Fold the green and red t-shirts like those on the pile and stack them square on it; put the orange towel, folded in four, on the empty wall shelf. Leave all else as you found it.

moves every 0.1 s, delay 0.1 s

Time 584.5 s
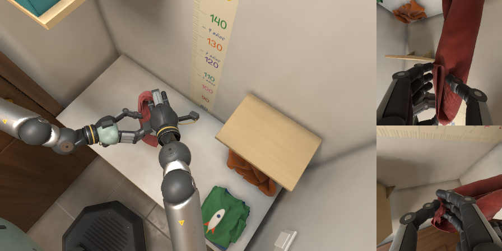C569 R483662332473537589511593464000t500494642i523503644m500512647r477505645e512658197 L468686323585534540458500591024t500522645i523480647m500480647r477480647e341637328

hold
hold
hold
hold
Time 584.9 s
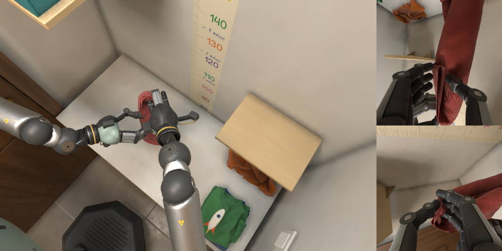C569 R483662332473537589511593464000t500494642i523503644m500512647r477505645e512658197 L468687323585534540458500591024t500522645i523480647m500480647r477480647e342637328

hold
hold
hold
hold
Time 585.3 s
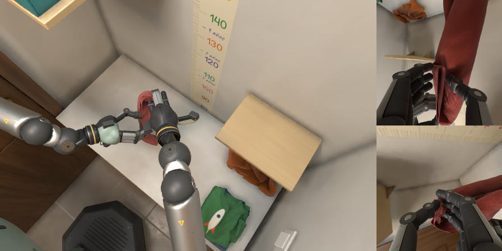C569 R483662332473537589511593464000t500494642i523503644m500512647r477505645e512658197 L468687323585534540458500591024t500522645i523480647m500480647r477480647e342637328

hold
hold
Li500501500m500501500
L499499499
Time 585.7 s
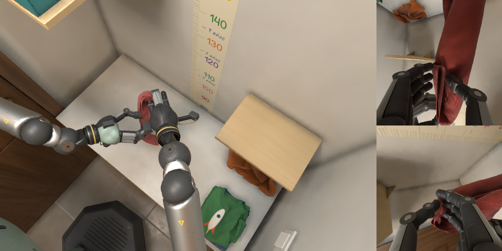C569 R483662332473537589511593464000t500494642i523503644m500512647r477505645e512658197 L468687323585534540458500591024t500522645i523480647m500480647r477480647e342637328

Lt500496499i500503499m500503499r500502499
L500500500t500499500i500502500m500502500r500501500
Lt500496500i500505500m500505500r500505500
hold
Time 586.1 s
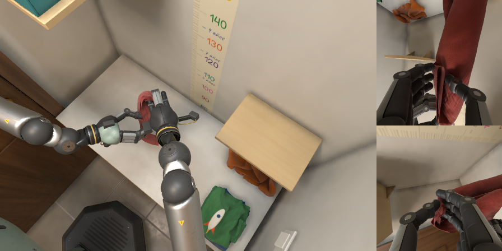C569 R483662332473537589511593464000t500494642i523503644m500512647r477505645e512658197 L469687323585534540458500591020t500520644i523482647m500482647r477481646e342637328

L499499500t500496500i500505500m500505500r500505500
L500499500t500496500i500504500m500504500r500505500
Lt500496500i500504500m500504500r500505500
Lt500496501i500503500m500503500r500504500
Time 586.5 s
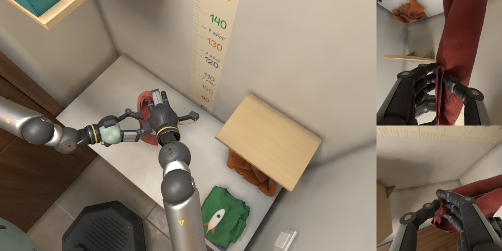C569 R483662332473537589511593464000t500494642i523503644m500512647r477505645e512658197 L469687323585535540458500591011t500516644i523487647m500487647r477487647e342637328

L499499499t500496501i500504500m500504500r500504500
L500499500t500496500i500505500m500506500r500505500
Lt500495500i500505500r500505500
Lt500494500i500506500m500506500r500505500
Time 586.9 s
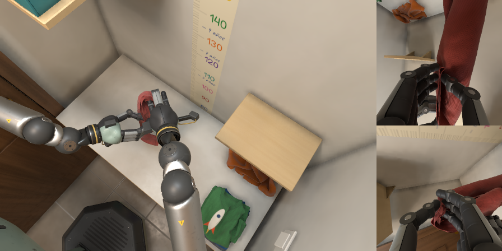C569 R483662332473537589511593464000t500494642i523503644m500512647r477505645e512658197 L470687323585534540458500591002t500512645i523492647m500492647r477492647e343637328

Li500506500m500506500r500505500
Lt500493499i500506500m500507499r500505500
Lt500495498i500502499m500505498r500502499
Lt500488495i500505498m500509496r500504498
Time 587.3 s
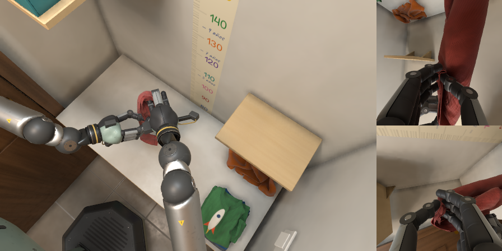C569 R483662332473537589511593464000t500494642i523503644m500512647r477505645e512658197 L470687323585534540458500591000t500510647i523498647m500492649r477497647e343637328

Lt500482492i500507497m500513495r500507497
Lt500481491i500507497m500514494r500507497
hold
hold
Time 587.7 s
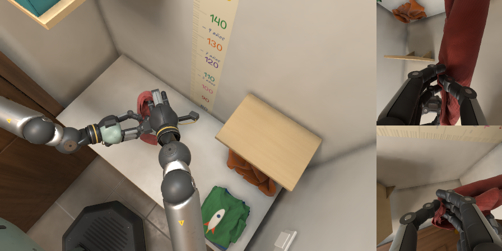C569 R483662332473537589511593464000t500494642i523503644m500512647r477505645e512658197 L470687323585534540458500591000t500507646i523504644m500490649r477503644e343637328

Lm500517493
hold
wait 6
R498500499 L495497500502501502500
R498501499 L491494502504501505500
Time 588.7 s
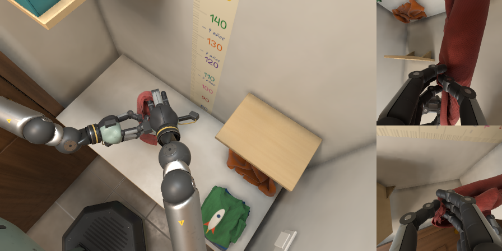C569 R483662332473537589511593464000t500494642i523503644m500512647r477505645e512658197 L470687323585535540458499591000t500506645i523506643m500489650r477504643e343637328

R497502498 L486490503507502508500e492483493
R496503498 L483488504510503511500
R496504498 L482487504511503512500
R496505498 L482487504510503512500
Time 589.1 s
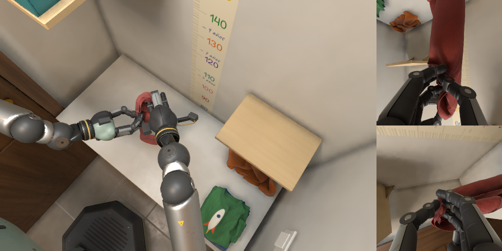C569 R482664332473537589511593464000t500494642i523503644m500512647r477505645e512658196 L464683325581541541463483591000t500506645i523506643m500489650r477505643e339631325

R495506498 L483486505510502512500
R494506498 L484487505510502512500
R494506498499500501500 L485487505511503512500
R495505497499501502500 L485487505510504512500
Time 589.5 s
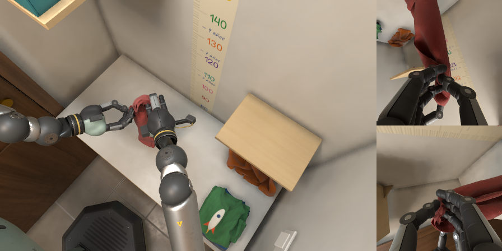C569 R480667331473537589511593464000t500494642i523503644m500512647r477505645e512659196 L457678327575549545471463588000t500506645i523506643m500489650r477505643e335623321

R494506497498501503500 L485487505510504512500e495486489
R492507498498500503500 L486488505510504512500t500485492e496486488
R491507497498500503500e500501501 L486488505510504512500
R492507497498500504500 L486488505510504512500
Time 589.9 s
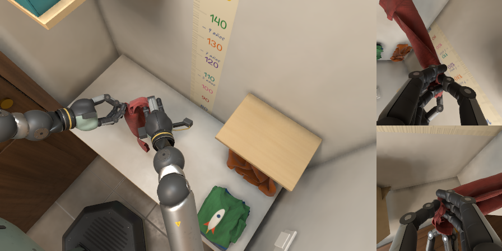C569 R478670330472539588507592462000t500494642i523503644m500512647r477505645e513661195 L451672330568555548486446583000t500505645i523506643m500489650r477505643e332617316

R492507497498500504500 L487487505510504512500
R490509497498500503500 L487488505510504512500
R490508497498501503500 L488489505510504511500
R490508496498501504500 L488489504509504511500
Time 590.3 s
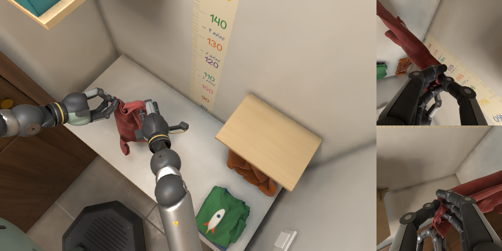C569 R475674329470540587501591459000t500494642i523503644m500512647r477505645e513662195 L445667332561559552502433574000t500505645i523506643m500489650r477505643e330612312

R491507497498500503500 L490490503508503509500
R493505498499500502500 L493492502506502506500
R496502498m500491497 L496496501503501504500
R498500499
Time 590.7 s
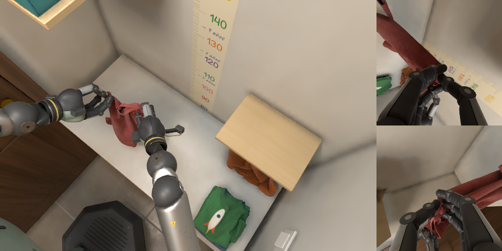C569 R472677328469540586497590457000t500494642i523503644m500512647r477505645e513663195 L442664334556561556514426566000t500505645i523506643m500489650r477505643e330609308

hold
hold
hold
L498499499
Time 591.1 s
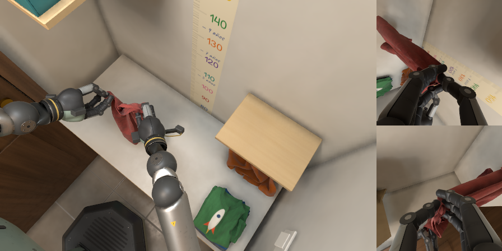C569 R472677328469540586497590457000t500494642i523503644m500512647r477505645e513663195 L442664334555561556514427566000t500505645i523506643m500489650r477505643e330609308

hold
hold
hold
hold
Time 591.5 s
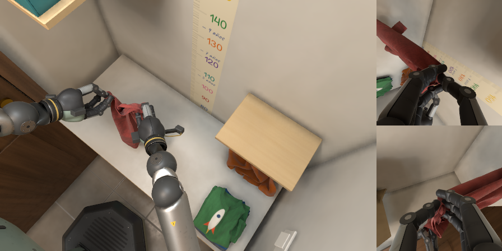C569 R472677328469540586497590457000t500494642i523503644m500512647r477505645e513663195 L442664334556561556514426566000t500505645i523506643m500489650r477505643e330609308

hold
hold
hold
hold
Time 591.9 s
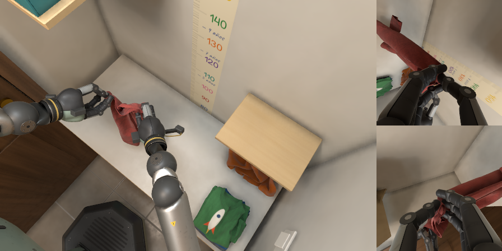C569 R472677328469540586497590457000t500494642i523503644m500512647r477505645e513663195 L442664334556561556514426566000t500505645i523506643m500489650r477505643e330609308

hold
hold
hold
hold
